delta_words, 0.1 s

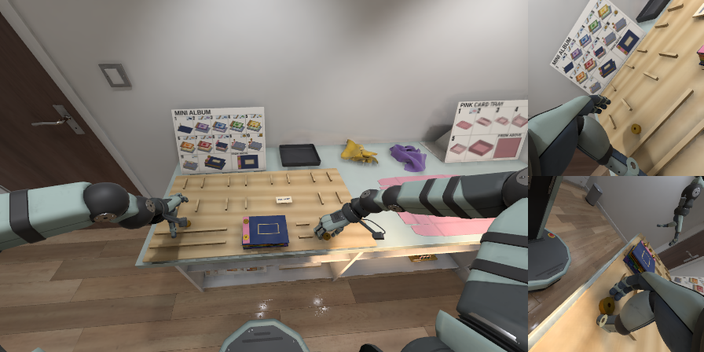R 224 594 295, -1 100 0, -100 0 -7, 36, tips 13 15 105, 20 64 105, 5 64 106, -8 34 55. L -270 498 307, -1 100 -1, 7 -1 -100, 81, tips 13 25 94, 18 -104 95, 4 -105 96, -11 -105 93. Base. Camera 616, 0 71 71, 100 0 0

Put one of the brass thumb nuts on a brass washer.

R right 0 tipaway 0t500500500i500500500m500500499r500500499 L right 0t500501500i500501500m500500500r500501501 B500500500
